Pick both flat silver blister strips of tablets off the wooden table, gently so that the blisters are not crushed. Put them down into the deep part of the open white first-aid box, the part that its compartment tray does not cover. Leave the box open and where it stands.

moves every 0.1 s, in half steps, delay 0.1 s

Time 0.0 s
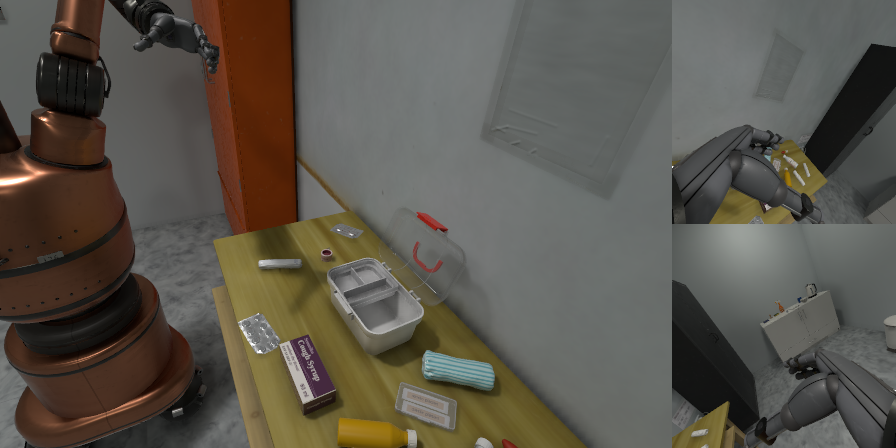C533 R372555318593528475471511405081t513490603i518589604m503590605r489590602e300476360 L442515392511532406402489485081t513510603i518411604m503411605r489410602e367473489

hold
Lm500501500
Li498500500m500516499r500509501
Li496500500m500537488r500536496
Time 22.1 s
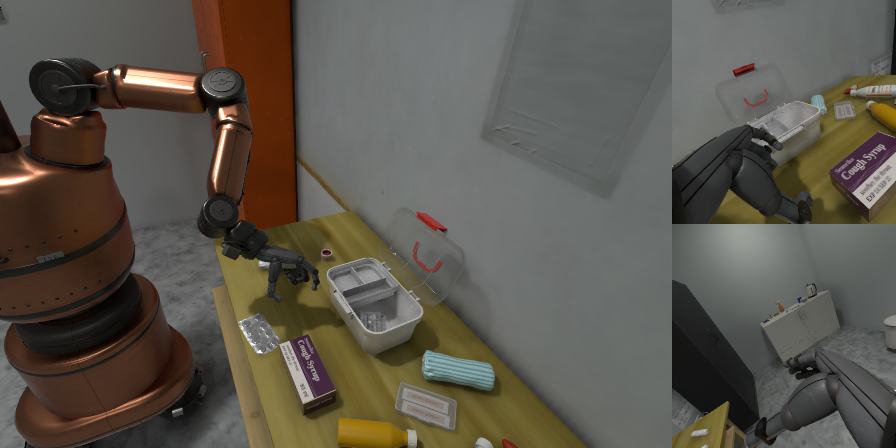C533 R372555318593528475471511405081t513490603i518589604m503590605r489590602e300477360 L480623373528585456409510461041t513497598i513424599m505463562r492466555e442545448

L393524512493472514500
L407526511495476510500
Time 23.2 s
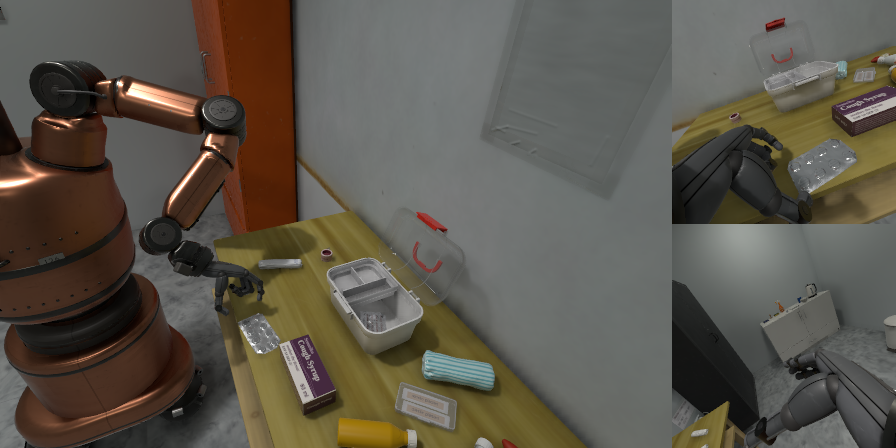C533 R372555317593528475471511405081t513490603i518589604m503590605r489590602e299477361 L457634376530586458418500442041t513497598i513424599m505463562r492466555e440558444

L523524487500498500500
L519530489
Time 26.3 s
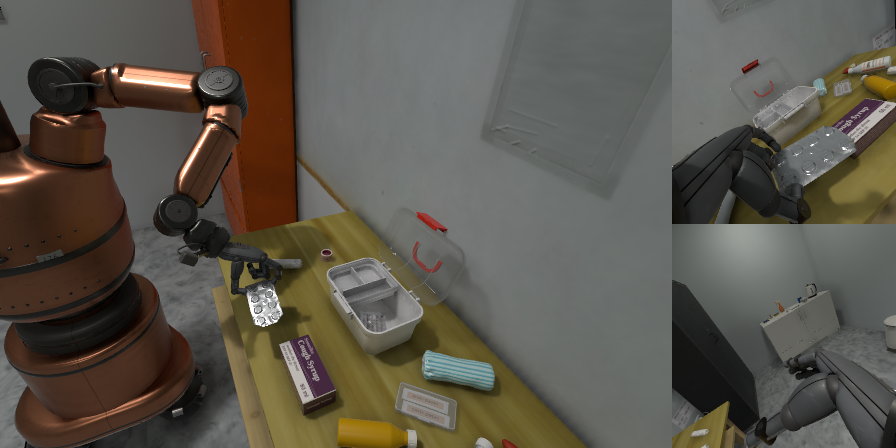C533 R372555317593528475471511405081t513490603i518589604m503590605r489590602e300476360 L469620375525593473406516470031t513490592i513430592m505463555r492465549e442541445

L568450500541548490500e497462518
L570458496541548488500e497476514
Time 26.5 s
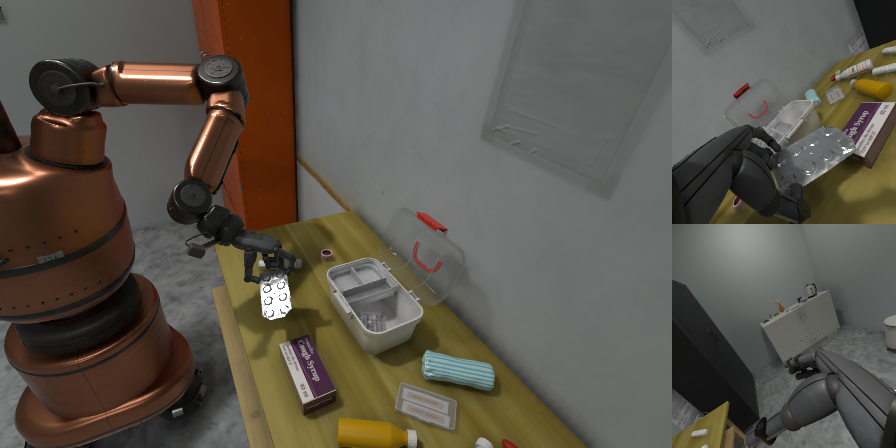C533 R372555318593528475471511405081t513490603i518589604m503590605r489590602e300476360 L478613375524596486403524495031t513490592i513430592m505463555r492465549e442534449

L568464494541548488500e498480504
L571466490541548490500e498482500
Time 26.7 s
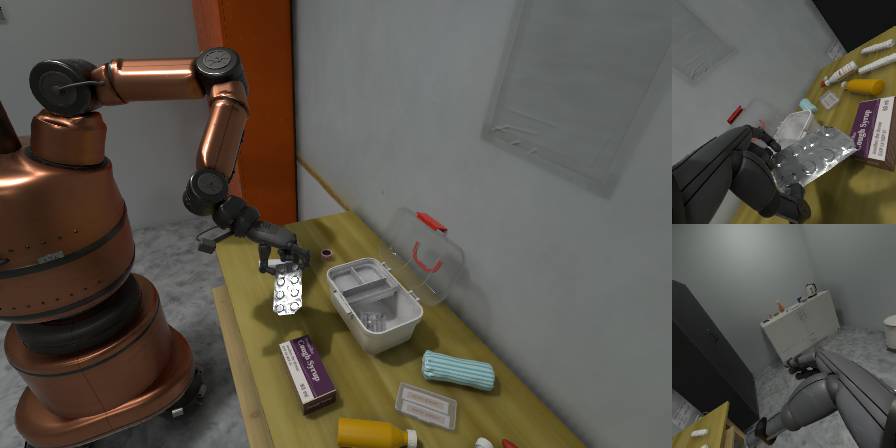C533 R372556317593528475471511405081t513490603i518589604m503590605r489590602e300477360 L484610375525596493404526511031t513490592i513430592m505463555r492465549e442534449

L573472488541548490500e500496494
L573476486541548490500e501496482
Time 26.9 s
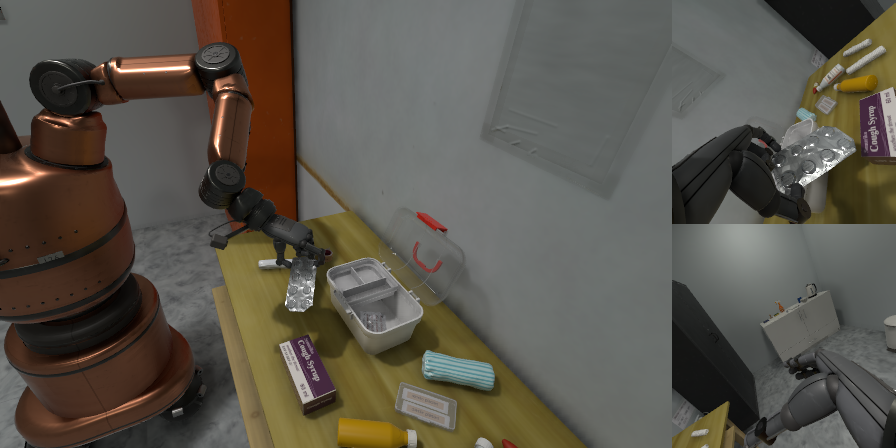C533 R372555318593528475471511405081t513490603i518589604m503590605r489590602e300476360 L494605374529595506411525537031t513490592i513430592m505463555r492465549e441532449

L575478484543548490500e500484462
L581478482543548490500e499482446
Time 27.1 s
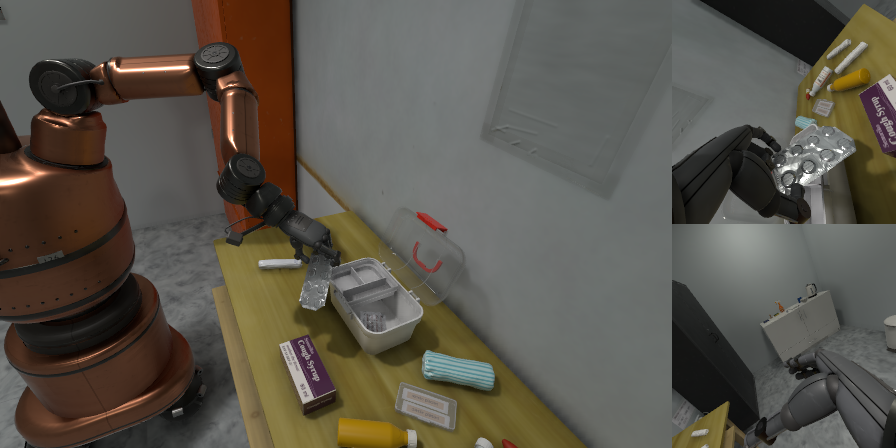C533 R372555318593528475471511405081t513490603i518589604m503590605r489590602e300476360 L502603373534593514420521556031t513490592i513430592m505463555r492465549e441530445

L587478481539548490500e497490440
L585482483535542490500e497510440
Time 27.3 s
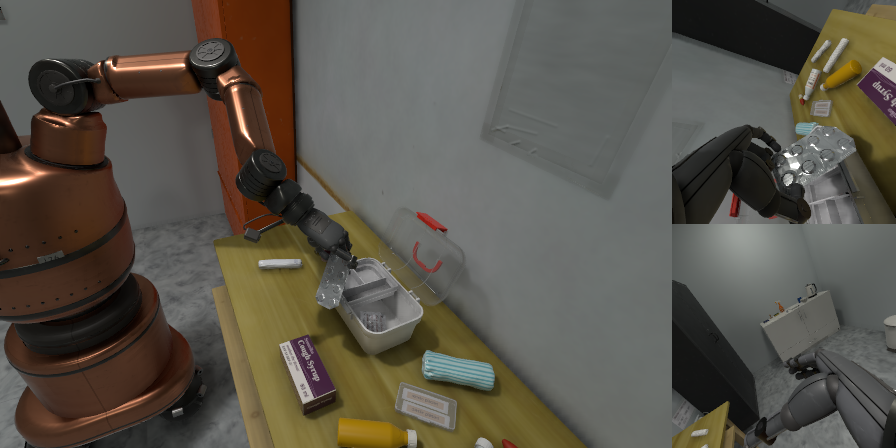C533 R372555317593528475471511405081t513490603i518589604m503590605r489590602e300477360 L512601371540589522432513572031t513490592i513430592m505463555r492465549e441529438

L579488484529534492500
L559510489520524493500
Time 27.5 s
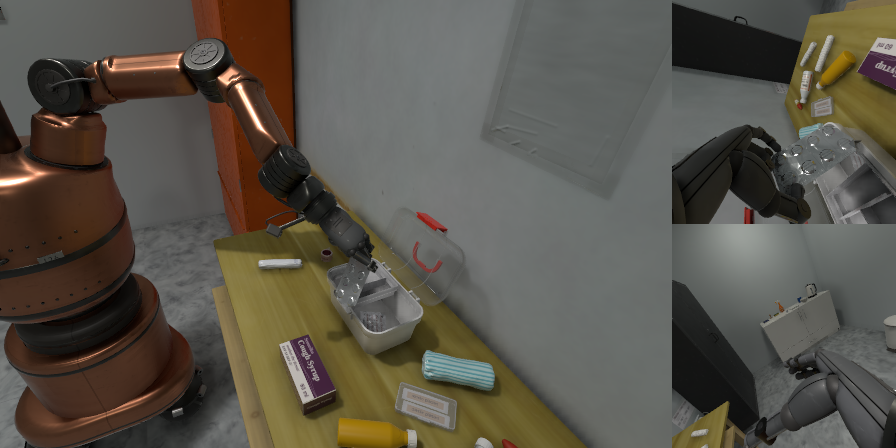C533 R372555318593528475471511405081t513490603i518589604m503590605r489590602e300476360 L521599369547585526444506583031t513490592i513430592m505463555r492465549e441532432

L534526496512516495500e495524452
L514520501506508496500e494500466
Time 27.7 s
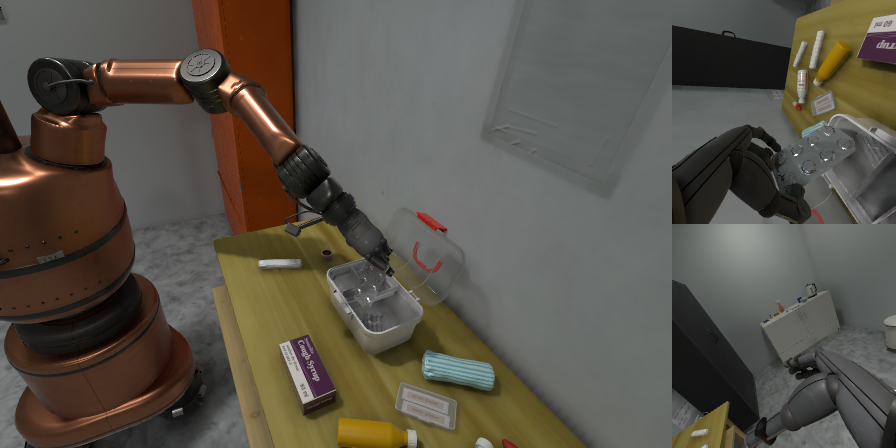C533 R372555317593528475471511405081t513490603i518589604m503590605r489590602e300476360 L526601368550582527451501587031t513490592i513430592m505463555r492465549e440535427

L506500500
hold
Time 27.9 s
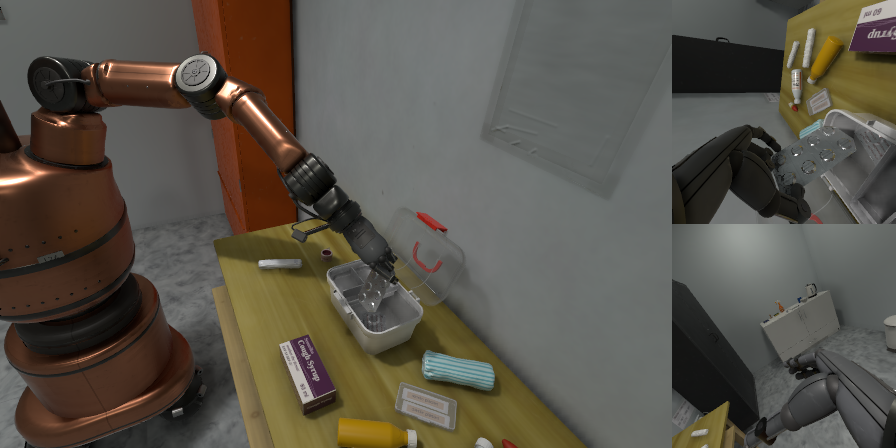C533 R372555317593528475471511405081t513490603i518589604m503590605r489590602e300476360 L528602368552581527453500588031t513490592i513430592m505463555r492465549e440535425

hold
hold
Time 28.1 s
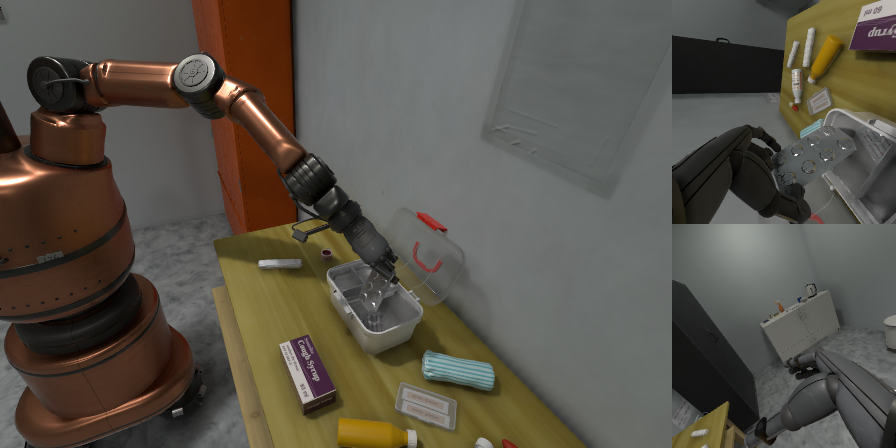C533 R372555318593528475471511405081t513490603i518589604m503590605r489590602e300476360 L528602368552581527453500588031t513490592i513430592m505463555r492465549e440535425

hold
L496526498506490494500
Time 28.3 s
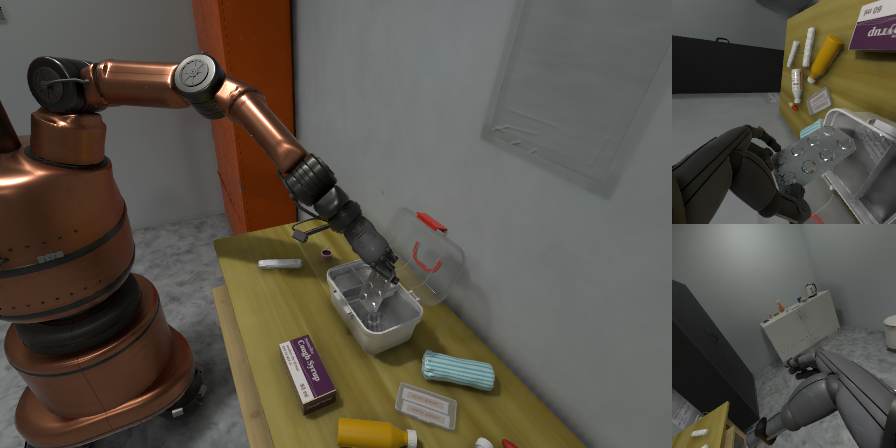C533 R372555317593528475471511405081t513490603i518589604m503590605r489590602e300476360 L528602368552581528453500588031t513490592i513430592m505463555r492465549e440535425

L494548498509482486500
Re500500502 L496554496505486488500e497552484
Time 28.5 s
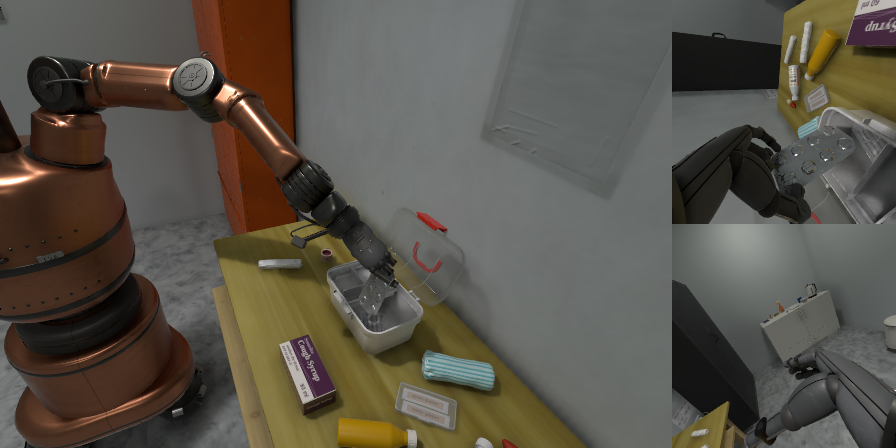C533 R372555318593528475471511405081t513490603i518589604m503590605r489590602e300476360 L527606368553578532449499586031t513490592i513430592m505463555r492465549e440536423

L500550498e498556492
L500546502e496550498
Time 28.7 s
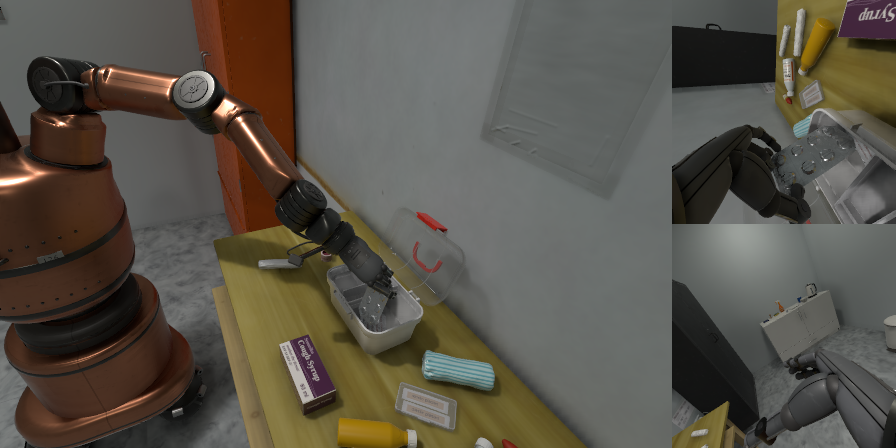C533 R372555317593528475471511405081t513490603i518589604m503590605r489590602e300476360 L527613368554576536445500583031t513490592i513430592m505463555r492465549e439545421

L500538502e496542498
L500530502e496534498
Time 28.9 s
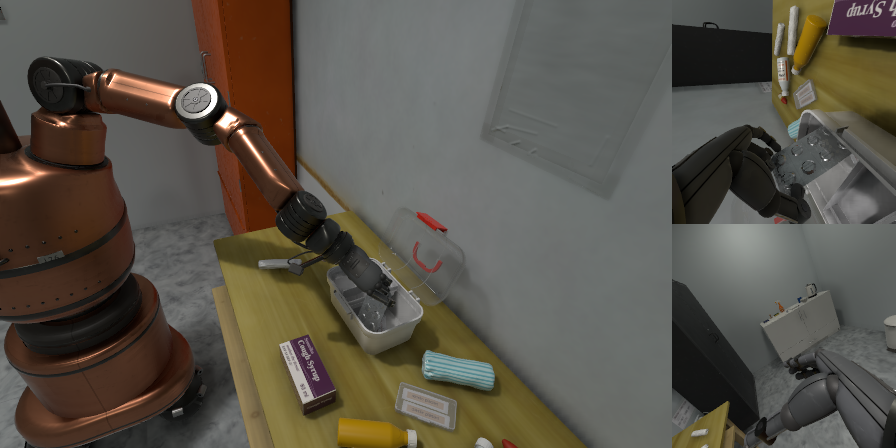C533 R372555318593528475471511405081t513490603i518589604m503590605r489590602e300476360 L527617368554576536445500584031t513490592i513430592m505463555r492465549e438549421

L500524500e496528496
L500518500e496522496
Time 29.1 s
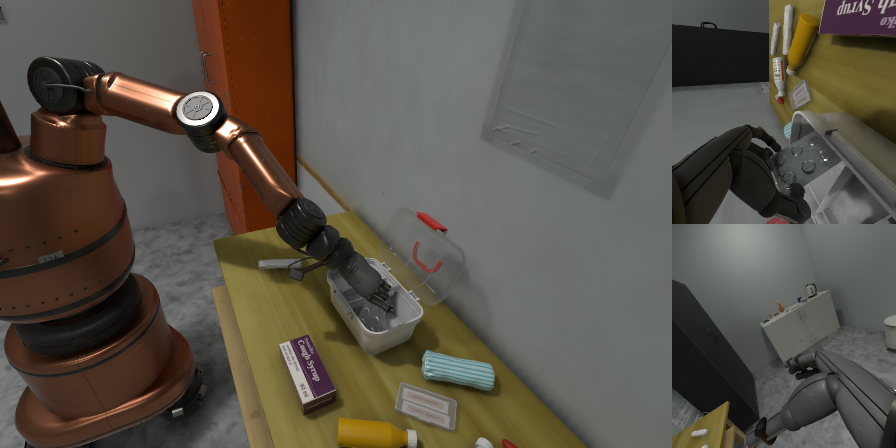C533 R372555317593528475471511405081t513490603i518589604m503590605r489590602e300476360 L527620368554576536445500584031t513490592i513430592m505463555r492465549e438552421

L498514500t499497500i501504499r500499499e498518498
L500508500t499499500i500502500r500500499
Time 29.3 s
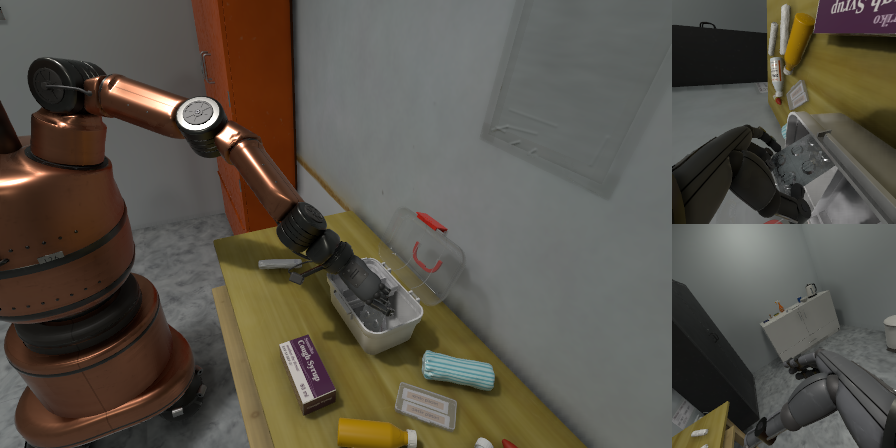C533 R372555317593528475471511405081t513490603i518589604m503590605r489590602e300476360 L527622368554576536445500584031t513490592i513430592m505463555r492465549e438553420

Lt500501501i500499501r500501500
Lt502503503i500496504r500501501
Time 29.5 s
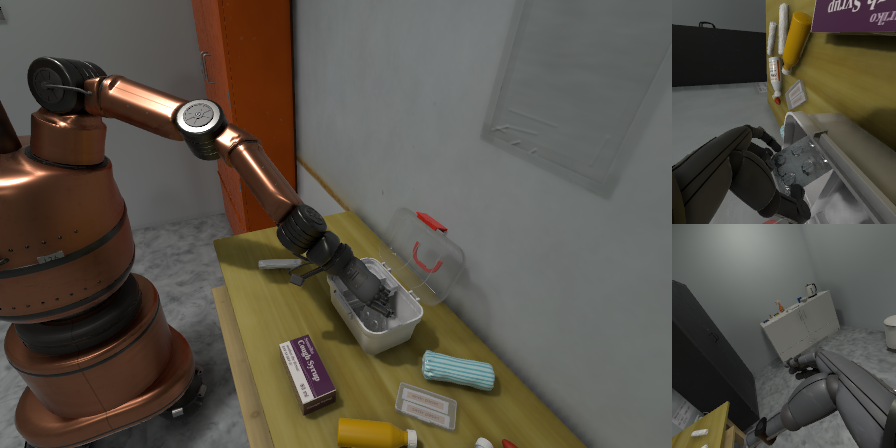C533 R372555317593528475471511405081t513490603i518589604m503590605r489590602e300476360 L527622368554576536445500584032t512491592i513430592m505463555r492465548e437555420

Lt501504505i500496505r500500501
Lt500503503i500497504m500500503r500500503
